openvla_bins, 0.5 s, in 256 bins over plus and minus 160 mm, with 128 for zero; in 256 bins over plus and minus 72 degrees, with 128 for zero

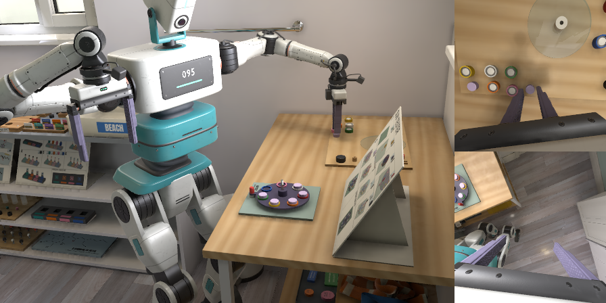R -292 -12 1201, 7 92 40, -72 32 -61, 128. L 430 -91 1913, 6 92 40, -5 40 -92, 34. Base. Camera 748, -7 -92 -40

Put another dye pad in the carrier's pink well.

128 128 128 128 128 128 255 129 139 133 128 128 128 68 128 128 128
